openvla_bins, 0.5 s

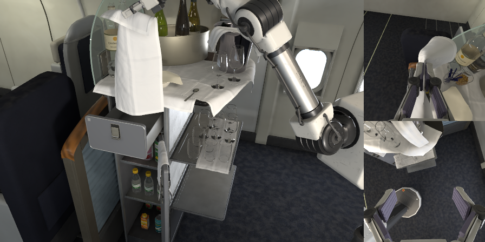R 622 -526 1309, -50 63 60, 47 -39 79, 96. L -186 -370 1058, -82 30 49, 26 -58 77, 2. Camera 1804, 2 -84 -55

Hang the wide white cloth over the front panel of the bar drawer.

128 128 128 128 128 128 255 87 114 137 164 124 135 0
